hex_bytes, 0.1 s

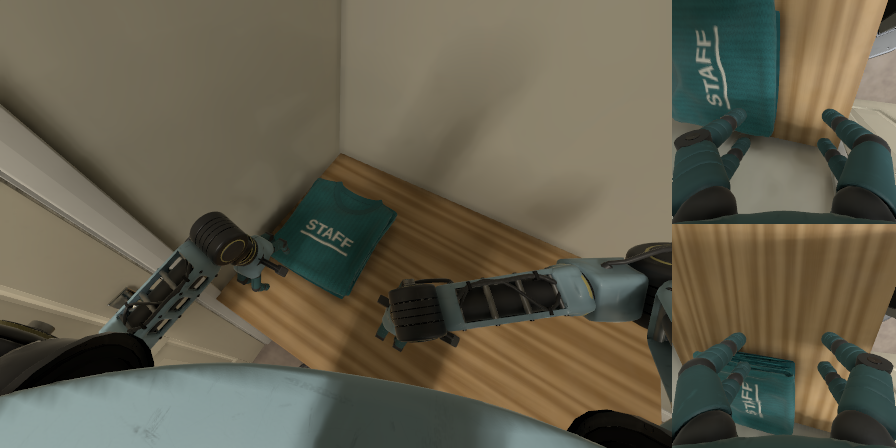R 136 585 136, 12 97 21, -49 24 -84, 78, tips 19 -47 131, 19 47 131, -19 47 131, -19 -48 131. L -159 589 252, 13 97 21, -46 24 -86, 78, tips 18 47 131, 19 -47 131, -19 -47 131, -19 47 131. Base. Head 8 58. Camera 1583, 0 85 53, 100 0 0

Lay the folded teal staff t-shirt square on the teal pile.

8137F78008008008004A58008008008008008008008008008008008008087FE7FD8008008004AA800800800800800800800800800800800800800800800800800
